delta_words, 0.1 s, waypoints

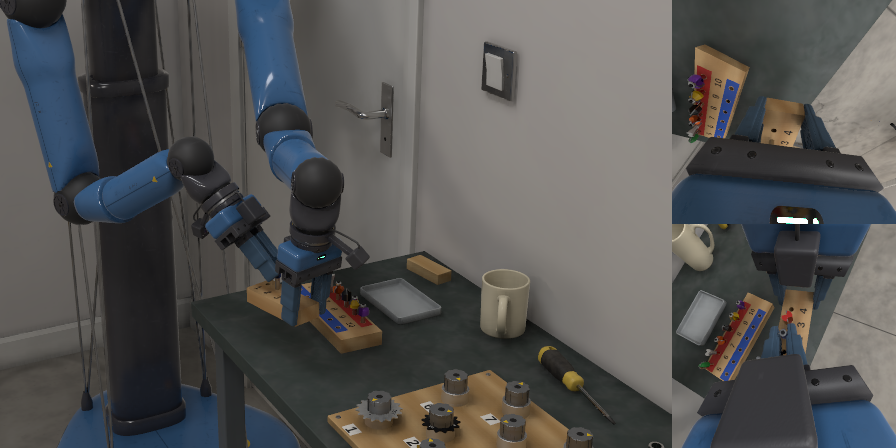R -94 752 1641, 61 72 -34, -48 0 -88, 12. L -45 792 1577, -10 99 10, -73 0 -69, 49. Camera 1671, 0 38 93, 100 -1 0

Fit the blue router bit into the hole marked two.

R left 1 down 3 tipaway 0 close 11 L up 1 tipaway 0 close 10
